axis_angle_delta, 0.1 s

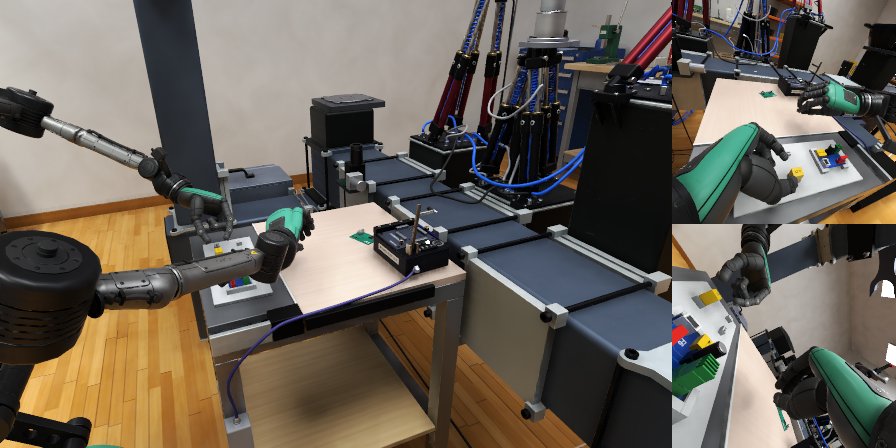R 632 98 814, 53 51 -68, -3 81 58, 3, tips 15 38 124, 21 56 125, 4 56 125, -12 56 122, -28 59 110. L 477 195 812, 3 -76 -65, -100 -4 1, 14, tips 15 -26 125, 16 -67 125, 6 -43 74, -10 -40 66, -21 -39 59. Base. Camera 467 -696 1221, 27 87 -42, 95 -31 -3

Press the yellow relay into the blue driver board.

right position: 0.0 0.0 0.0; gripper: 0.3; thumb: 0.0 0.0 0.0; index: 0.0 0.0 -0.1; middle: 0.0 0.0 0.0; ring: 0.0 0.1 0.0; little: 0.0 0.0 0.0
left position: 0.1 -1.5 -1.1; rotation: -0.17 -0.68 0.72 0.1; gripper: 1.4; thumb: 0.0 0.0 0.0; index: 0.0 0.0 0.1; middle: 0.0 0.0 0.1; ring: 0.0 -0.1 -0.1; little: 0.0 0.0 0.0
base: 0.0 0.0 0.0
